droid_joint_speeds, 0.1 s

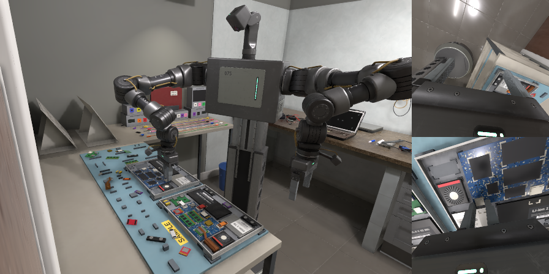R joints 80 32 -113 119 -68 -20 20, 391 -217 47, 0 0 -100, -42 -91 0, 22. L joints 106 51 -125 129 -66 -6 -122, 397 338 159, 0 0 -100, 97 -26 0, 110. Torso joints 822. Base. Camera 1182 363 570, -85 -42 -32, -46 89 5

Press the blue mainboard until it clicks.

[0.00, 0.00, 0.00, 0.01, 0.00, -0.01, 0.00, 0.80, 0.00, 0.00, 0.00, 0.01, 0.00, 0.00, 0.01, 0.00, 0.000, 0.000, 0.000, 0.00]
